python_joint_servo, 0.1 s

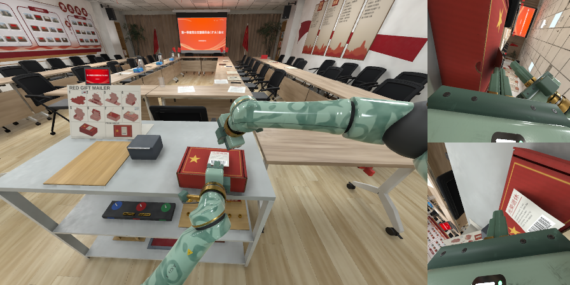R joints 119 23 -104 89 90 -62 -21, 682 -40 146, 57 26 -78, -72 -30 -62, 0. L joints 32 -6 -45 112 -21 -72 -31, 589 -21 107, 98 -12 -17, 16 -2 99, 0. Torso joints 188. Base. Head -1 35. Camera 225 -2 457, 82 -2 -57, -2 -100 0
right.servo_j([2.080, 0.397, -1.824, 1.547, 1.574, -1.088, -0.364])
right.gripper.move(0.000)
left.servo_j([0.551, -0.102, -0.781, 1.950, -0.373, -1.262, -0.548])
left.gripper.move(0.000)
torso.move(0.188)
base.move(0.000, 0.000, 0.000)
head.move(-0.022, 0.606)

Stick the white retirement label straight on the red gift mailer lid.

right.servo_j([2.045, 0.374, -1.854, 1.538, 1.507, -1.043, -0.334])
left.servo_j([0.539, -0.088, -0.788, 1.934, -0.396, -1.236, -0.527])
torso.move(0.189)
